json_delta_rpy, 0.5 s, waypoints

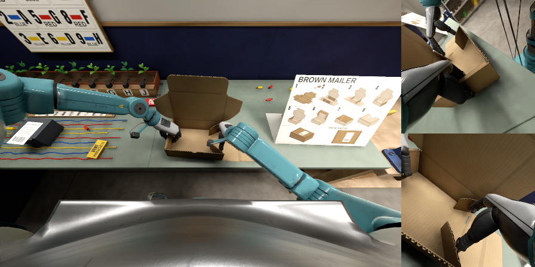R 397 -86 45, 0 12 -99, 100 -6 -1, 96, tips 13 -9 124, 20 102 125, 4 104 126. L 408 137 24, -1 10 -100, -4 99 10, 3, tips 12 -37 123, 21 -54 124, 5 -56 124. Base. Head 0 57. Camera 93 0 567, 54 0 -84, 0 -100 0

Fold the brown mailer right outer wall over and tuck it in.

{"right": {"position": {"x": 2.2, "y": 27.1, "z": -5.3}, "rotation": {"roll": -1.9, "pitch": -0.1, "yaw": 0.6}, "thumb": {"thumb_x": 4.1, "thumb_y": -1.6, "thumb_z": 0.2}, "index": {"index_x": 1.0, "index_y": 0.7, "index_z": 0.4}, "middle": {"middle_x": 0.0, "middle_y": 0.2, "middle_z": 0.0}}, "left": {"position": {"x": 0.0, "y": 0.8, "z": -7.9}, "rotation": {"roll": 0.2, "pitch": 0.2, "yaw": -0.2}, "grip": 0.00, "thumb": {"thumb_x": 8.6, "thumb_y": -38.0, "thumb_z": -21.0}, "index": {"index_x": -1.1, "index_y": 22.1, "index_z": -12.0}, "middle": {"middle_x": -0.1, "middle_y": 12.2, "middle_z": -5.8}}, "base": {"forward": 0.2, "left": 0.1, "turn_left": 0.0}}
